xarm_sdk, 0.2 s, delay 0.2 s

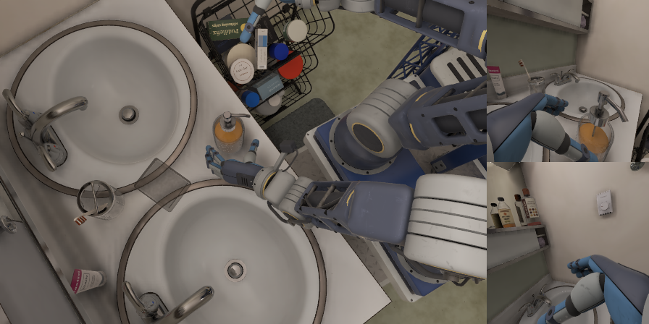R 411 -389 394, 90 9 -42, 17 -97 16, 81, tips 13 -10 103, 18 89 104, 3 90 105, -11 90 102. L 480 -252 138, -25 -74 -62, -95 32 0, 81, tips 13 10 103, 18 -89 104, 3 -89 105, -11 -90 102. Camera 579 -43 964, -12 -20 -97, -87 49 1
right.set_servo_cartesian([411.2, -389.0, 394.2, 159.2, -63.0, 28.7])
right.set_gripper_position(850)
right.move_thumb(12.5, -10.3, 103.3)
right.move_index(17.8, 89.0, 104.3)
right.move_middle(3.3, 89.6, 105.3)
right.move_ring(-10.6, 89.9, 102.2)
left.set_servo_cartesian([479.7, -252.3, 138.0, -179.8, -51.6, -109.0])
left.set_gripper_position(850)
left.move_thumb(12.6, 10.3, 103.3)
left.move_index(17.8, -89.0, 104.3)
left.move_middle(3.3, -89.5, 105.3)
left.move_ring(-10.6, -90.1, 102.1)

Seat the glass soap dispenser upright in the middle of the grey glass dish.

right.set_servo_cartesian([411.3, -389.0, 394.2, 159.3, -63.1, 28.7])
left.set_servo_cartesian([466.4, -291.0, 106.7, -180.0, -52.2, -108.8])
